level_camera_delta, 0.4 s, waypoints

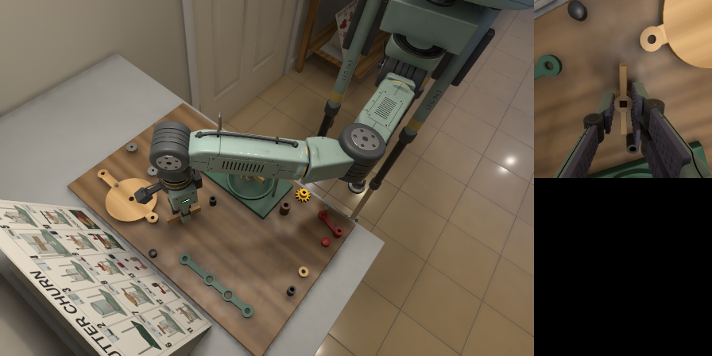R -114 747 377, 0 100 0, -48 0 88, 18. Base. Camera 807, 9 84 54, 99 -11 0

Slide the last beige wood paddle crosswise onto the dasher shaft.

R534451530500444500492
